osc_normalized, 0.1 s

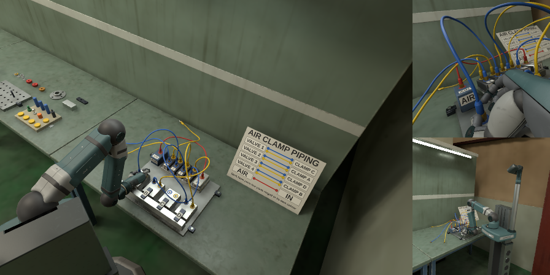R 252 -425 62, 74 -49 -46, -43 -87 24, 13, tips 18 27 106, 18 67 108, 6 43 74. Base. Camera -576 -117 1156, 54 -48 -70, -60 -80 9

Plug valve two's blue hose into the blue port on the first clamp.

[-0.031, 0.007, 0.069, 0.000, 0.000, -0.014, 0.74, 0.000, 0.000, 0.000, 0.000, 0.000, 0.000, 0.000, 0.000, 0.000, 0.000, 0.000, 0.000]
